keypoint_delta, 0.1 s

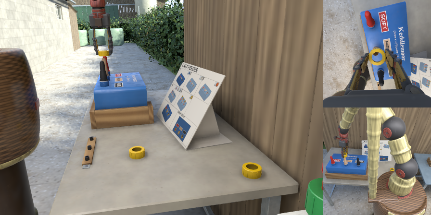R -299 106 1364, -1 99 16, 100 1 1, 53. Camera 1197, -1 29 96, 100 4 0

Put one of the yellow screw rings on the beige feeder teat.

R494509506506500501495500500
